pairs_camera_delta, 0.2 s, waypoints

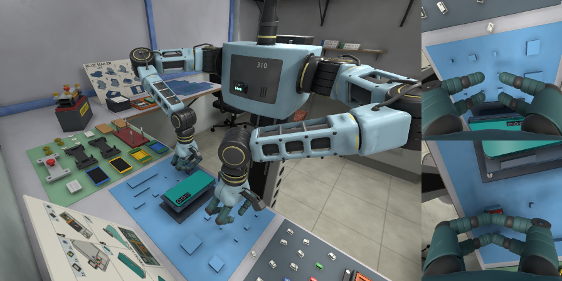R -93 114 775, 0 86 52, -79 32 -52, 0, tips 19 -5 109, 19 6 109, -19 6 108, -19 -6 108. L 54 202 518, 0 85 52, -79 32 -52, 19, tips 19 18 110, 19 -18 109, -19 -18 109, -19 18 109. Base. Camera 506, 0 -86 -52

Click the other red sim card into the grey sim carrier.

R: position x=+1 y=+0 z=+0 rotation rx=+0.0 ry=+2.2 rz=+1.3 thumb thumb_x=+0 thumb_y=+4 thumb_z=-3 index index_x=+0 index_y=-6 index_z=-4 middle middle_x=+0 middle_y=-5 middle_z=-3 ring ring_x=+0 ring_y=+5 ring_z=-3 | L: position x=+0 y=+0 z=+0 grip=+1 thumb thumb_x=+0 thumb_y=+0 thumb_z=+0 index index_x=+0 index_y=+0 index_z=+0 middle middle_x=+0 middle_y=+0 middle_z=+0 ring ring_x=+0 ring_y=+0 ring_z=+0 | base forward=+0 left=+0 turn_left=+0.0
